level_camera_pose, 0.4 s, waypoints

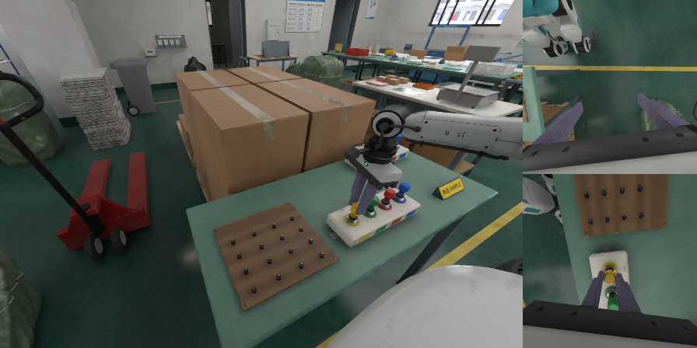R 281 427 425, 0 100 0, -19 0 98, 28. L -479 247 0, 0 100 0, -82 0 -58, 128. Base. Camera 528, 0 59 81, 100 0 0
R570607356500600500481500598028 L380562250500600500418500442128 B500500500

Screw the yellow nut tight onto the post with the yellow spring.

R571607356500600500564500577016
